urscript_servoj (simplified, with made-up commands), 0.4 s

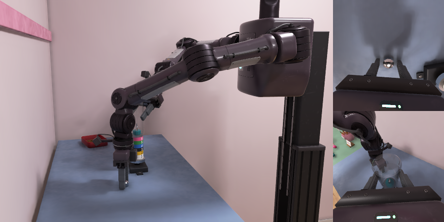R joints 90 49 -110 113 -16 -14 -90, 551 -19 213, 52 63 -58, 77 -63 0, 57. L joints 81 10 -116 47 -63 12 -57, 600 135 16, 0 0 -100, -17 -99 0, 50. Torso joints 796. Base. Camera 577 1167 452, -12 -98 -18, -99 12 1
right: servoj([1.5774, 0.8633, -1.9239, 1.9676, -0.2763, -0.2391, -1.5660])
right: rq_move(123)
left: servoj([1.4185, 0.1783, -2.0313, 0.8263, -1.0964, 0.2012, -1.0034])
left: rq_move(140)
set_torso([0.796])
set_base([0.000, 0.000, 0.0000])

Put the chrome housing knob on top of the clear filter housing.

right: servoj([1.5608, 0.8573, -1.9294, 1.9555, -0.2580, -0.2417, -1.5813])
right: rq_move(130)
left: servoj([1.4165, 0.1719, -2.0337, 0.8149, -1.0987, 0.2072, -1.0077])
left: rq_move(233)
set_base([0.000, 0.000, -0.0001])
